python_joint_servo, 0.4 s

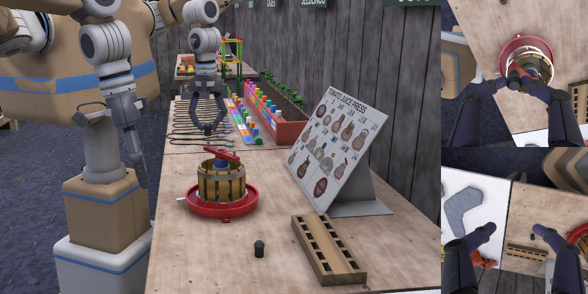R joints 118 52 -115 124 -73 1 32, 375 -322 255, 21 2 -98, -59 80 -11, 56, tips 0 -37 146, 0 36 146. L joints 112 11 -109 124 -67 10 37, 283 124 222, -1 1 -100, 96 27 0, 17, tips 0 17 145, 0 -17 146. Torso joints 593. Base. Camera 802 -899 533, -40 86 -31, 91 42 -2
right.servo_j([2.065, 0.909, -2.014, 2.158, -1.273, 0.025, 0.567])
right.gripper.move(0.056)
right.move_thumb(0.000, -0.037, 0.146)
right.move_index(0.000, 0.036, 0.146)
left.servo_j([1.949, 0.192, -1.910, 2.157, -1.163, 0.169, 0.642])
left.gripper.move(0.017)
left.move_thumb(0.000, 0.017, 0.145)
left.move_index(0.000, -0.017, 0.146)
torso.move(0.593)
base.move(0.000, 0.000, 0.000)

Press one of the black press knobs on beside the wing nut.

right.servo_j([2.065, 0.911, -2.014, 2.159, -1.273, 0.026, 0.566])
right.gripper.move(0.057)
left.servo_j([1.907, 0.172, -1.934, 2.146, -1.155, 0.113, 0.630])
left.gripper.move(0.003)
left.move_thumb(0.000, 0.005, 0.141)
left.move_index(0.000, 0.001, 0.138)
